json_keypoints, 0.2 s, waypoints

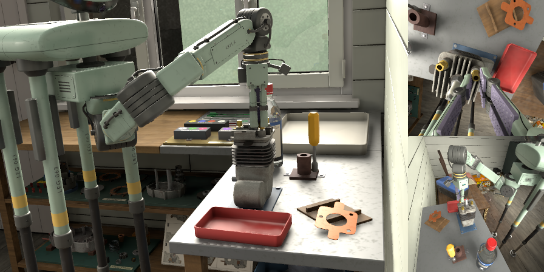R 580 195 236, 0 0 -100, 62 -78 0, 14. Base. Camera 1313 -813 536, -65 71 -26, 75 66 -8
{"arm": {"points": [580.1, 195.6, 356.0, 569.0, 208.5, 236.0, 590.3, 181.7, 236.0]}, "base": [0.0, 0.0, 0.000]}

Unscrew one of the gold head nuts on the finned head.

{"arm": {"points": [581.0, 194.6, 357.9, 568.2, 200.0, 237.9, 594.2, 188.6, 237.9]}, "base": [-0.1, 0.0, 0.000]}
